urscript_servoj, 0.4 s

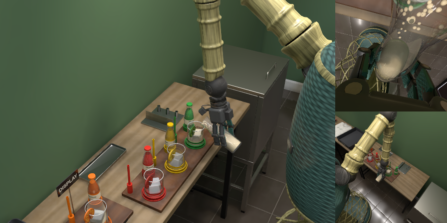R joints 133 21 -20 139 14 -5 -15, 354 -377 936, -21 13 -97, -48 -88 -1, 57. Torso joints 792. Base. Camera 463 911 1946, 8 -82 -57, -100 -9 0
servoj([2.3183, 0.3748, -0.3418, 2.4262, 0.2442, -0.0822, -0.2531])
rq_move(125)
set_torso([0.792])
set_base([0.000, 0.000, 0.0000])

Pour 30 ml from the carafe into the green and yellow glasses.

servoj([2.3062, 0.3330, -0.3019, 2.4265, 0.2461, -0.0843, -0.2467])
rq_move(149)
set_base([0.000, 0.000, 0.0003])
